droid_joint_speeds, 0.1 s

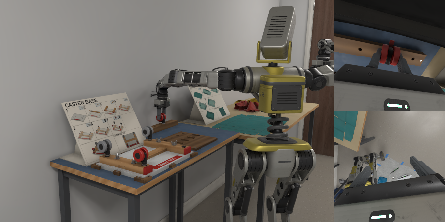R joints 24 108 0 115 -64 104 -156, 291 -409 319, 0 0 -100, 0 -100 0, 110. L joints 88 48 -108 44 101 -73 44, 551 487 70, 5 5 -100, 75 -66 0, 42. Torso joints 402. Base. Camera -1447 664 506, 98 -10 -19, -11 -99 0

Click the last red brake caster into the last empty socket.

[0.00, 0.00, 0.00, 0.00, 0.00, 0.00, 0.00, 0.00, 0.02, 0.01, 0.00, 0.02, -0.01, -0.02, 0.01, 0.71, 0.000, 0.000, 0.000, 0.00]
